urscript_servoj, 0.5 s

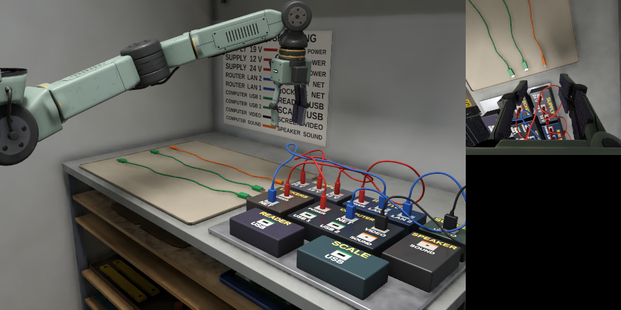R joints -14 105 81 55 87 108 -116, 850 -146 990, 2 8 -100, 96 -28 0, 58. Torso joints 615. Base. Camera 36 -839 1207, 65 71 -28, 74 -67 -1
servoj([-0.2357, 1.8358, 1.4181, 0.9597, 1.5174, 1.8842, -2.0304])
rq_move(132)
set_torso([0.615])
set_base([0.000, 0.000, 0.0000])

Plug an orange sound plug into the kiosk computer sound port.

servoj([-0.4052, 1.7091, 1.4606, 1.1157, 1.4573, 1.6930, -2.2782])
rq_move(116)
set_base([0.000, 0.000, 0.0001])
